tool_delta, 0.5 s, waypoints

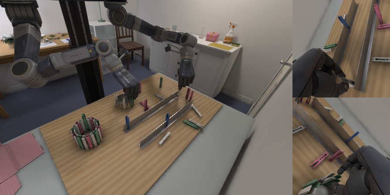R -54 390 508, 2 100 -3, 86 -3 -51, 9, tips 18 29 124, 16 63 125, 6 44 65, -10 42 58, -22 41 52. L 198 390 605, 0 100 0, 9 0 100, 0, tips 15 -36 124, 16 -58 125, 6 -44 72, -10 -40 64, -21 -39 58. Base. Camera 473, 3 61 79, 100 -4 0

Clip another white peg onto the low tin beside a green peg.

R475491460501499516502t499499500i499502500m500499507r500499507l501499506 L512496438501500515501t502482493i503516493m500500495r500500495l500499496 B500500500
